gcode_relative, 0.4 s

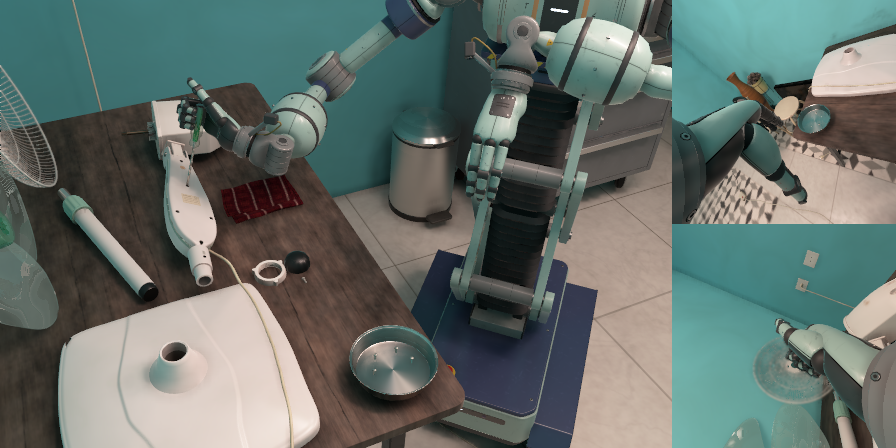R 505 -655 263, 67 -68 30, -72 -69 5, 0, tips 63 97 79, 22 53 76, 5 52 76, -12 50 74. L 518 -41 298, 0 0 -100, -100 0 0, 96, tips 15 12 123, 21 -106 124, 4 -106 125, -13 -107 122. Camera 1496 97 982, -71 -29 -64, -38 93 0

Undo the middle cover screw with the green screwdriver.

T1 G91 G1 X-27.9 Y-16.2 Z-0.8 A8.0 B-6.0 C-30.4 S0.0
T1 M100 (thumb) 2.2 -1.3 1.1
